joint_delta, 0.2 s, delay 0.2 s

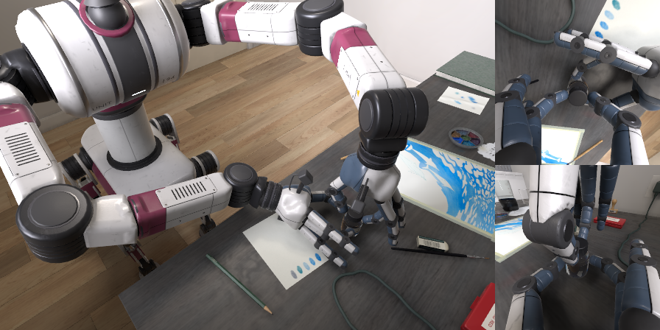R joints 112 8 79 88 -8 46 1, 786 172 770, 80 56 -23, 59 -80 9, 37, tips 0 -29 145, 23 85 143, 0 26 146, -23 87 141. L joints 136 23 79 61 101 88 -126, 796 179 803, 0 0 -100, -96 -28 0, 30, tips 0 25 144, 23 -77 145, 0 -22 146, -23 -79 145. Torso joints 21. Camera 943 -201 1296, -56 44 -70, 65 76 -4

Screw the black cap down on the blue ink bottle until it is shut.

R511542494592511548493542t500479500i500511492m500522501r500513489 L536536508575491491539537t500518500i500477486m500481500r500480487
